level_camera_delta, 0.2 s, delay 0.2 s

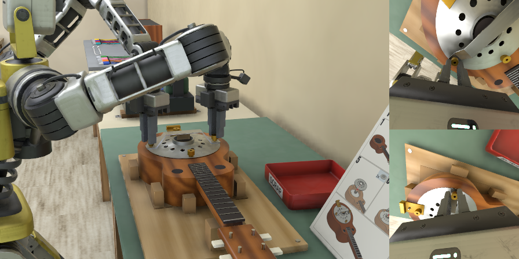R 57 386 1156, 0 100 0, 69 0 -72, 16. L -114 385 1107, 0 100 -1, 69 0 -72, 16. Base. Camera 485, 0 31 95, 100 0 0

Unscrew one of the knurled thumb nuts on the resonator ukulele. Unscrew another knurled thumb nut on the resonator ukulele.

R499500500500491500515 L501500500501492500515 B500500500
